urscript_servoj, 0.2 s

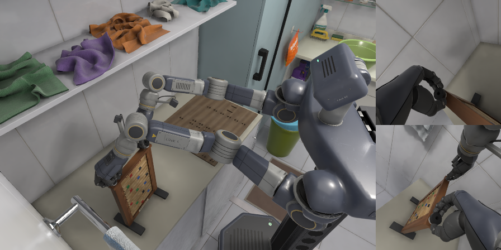R joints 13 92 -60 49 91 -83 -34, 622 -26 1141, 0 -1 -100, 36 93 -1, 21, tips 14 28 124, 24 65 125, 6 64 125, -10 41 58, -21 39 53. L joints -34 92 60 47 -87 -80 27, 690 152 1141, 0 0 -100, -78 -63 0, 22, tips 15 -29 124, 23 -65 125, 7 -67 125, -10 -40 58, -21 -40 53. Torso joints 609. Base. Camera 377 571 1852, 9 -70 -70, -99 -14 0
servoj([0.2291, 1.5981, -1.0459, 0.8472, 1.5957, -1.4475, -0.5993]) # right
rq_move(198) # right
set_thumb([0.014, 0.028, 0.124]) # right
set_index([0.024, 0.065, 0.125]) # right
set_middle([0.006, 0.064, 0.125]) # right
set_ring([-0.010, 0.041, 0.058]) # right
set_little([-0.021, 0.039, 0.053]) # right
servoj([-0.5860, 1.6015, 1.0445, 0.8160, -1.5157, -1.3952, 0.4778]) # left
rq_move(197) # left
set_thumb([0.015, -0.029, 0.124]) # left
set_index([0.023, -0.065, 0.125]) # left
set_middle([0.007, -0.067, 0.125]) # left
set_ring([-0.010, -0.040, 0.058]) # left
set_little([-0.021, -0.040, 0.053]) # left
set_torso([0.609])
set_base([0.000, 0.000, 0.0000])

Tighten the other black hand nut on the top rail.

servoj([0.2978, 1.5970, -1.1189, 1.0642, 1.4224, -1.3369, -0.0944]) # right
rq_move(238) # right
set_thumb([0.016, 0.042, 0.120]) # right
set_index([0.023, 0.059, 0.123]) # right
set_middle([0.006, 0.060, 0.123]) # right
set_ring([-0.010, 0.041, 0.057]) # right
servoj([-0.5970, 1.6140, 1.1287, 0.9567, -1.3272, -1.3107, -0.0187]) # left
rq_move(236) # left
set_thumb([0.016, -0.041, 0.121]) # left
set_index([0.023, -0.059, 0.124]) # left
set_middle([0.006, -0.061, 0.123]) # left
set_ring([-0.010, -0.041, 0.057]) # left
set_little([-0.021, -0.041, 0.052]) # left
set_base([0.000, 0.000, -0.0002])
